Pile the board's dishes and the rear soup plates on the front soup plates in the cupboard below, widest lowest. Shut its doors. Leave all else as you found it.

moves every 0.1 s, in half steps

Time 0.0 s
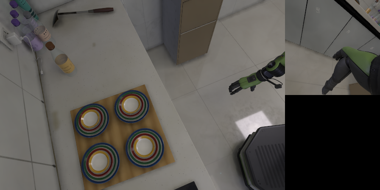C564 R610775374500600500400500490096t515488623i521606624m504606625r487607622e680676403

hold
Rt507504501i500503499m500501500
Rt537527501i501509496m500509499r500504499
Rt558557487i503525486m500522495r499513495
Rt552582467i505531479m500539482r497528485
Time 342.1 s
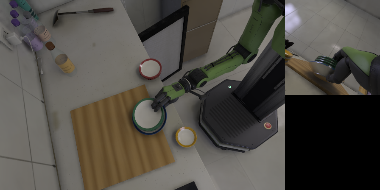C564 R490697323427551454456414473027t515519624i524561624m506561624r490543555e595706393

R498434499t502529492
R498430496
R498432496
R498442499
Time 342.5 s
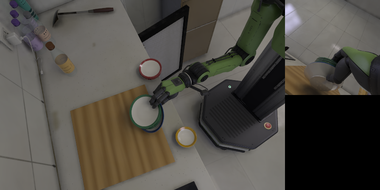C564 R489684323428552454456415473027t515519624i524561625m507561624r490543555e591706390

R500462500m499491495
hold
hold
hold
hold
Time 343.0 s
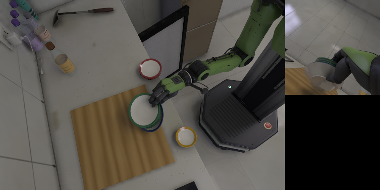C564 R488682322428552454456415473027t515519624i524561625m506561624r490543555e590706389

R517492519
R533488540498500503500
R548482565497498505500
R559480578495492509500
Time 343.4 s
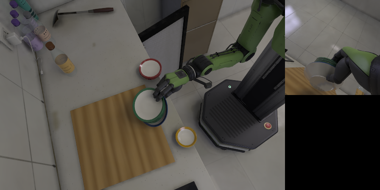C564 R494680330428551454457414473027t515519624i524561625m506561624r490543555e594706398

R553484568495488509500
R529490533
R509494505498496503500
hold
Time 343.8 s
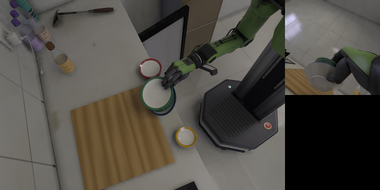C564 R501679339429548449461413472027t515519624i524561625m506561624r490543555e596704415

Rm499491496
hold
hold
Ri498489496
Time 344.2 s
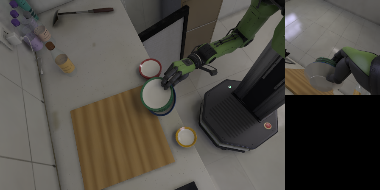C564 R501679339429548449461412472027t515519624i524561625m506561624r490543555e595704415

hold
R503494499
hold
hold
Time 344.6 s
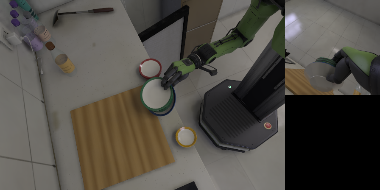C564 R501679339429548448461412472027t515519624i523561625m505561624r490543555e595704415

hold
hold
Rt501528492
hold
hold
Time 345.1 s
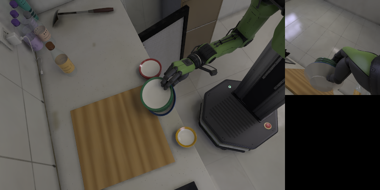C564 R501679339429548448461412472027t514519624i523561625m505561625r490543555e595704415

hold
Rm500490495
hold
hold
hold
hold
hold
hold
Rt502528492
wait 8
Rt503528492
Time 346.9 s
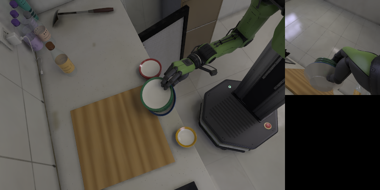C564 R501679339429548449461412472027t514519624i523561625m506561625r490543555e595704415

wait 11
Rt502528492
hold
hold
hold
hold
hold
Rm500491495
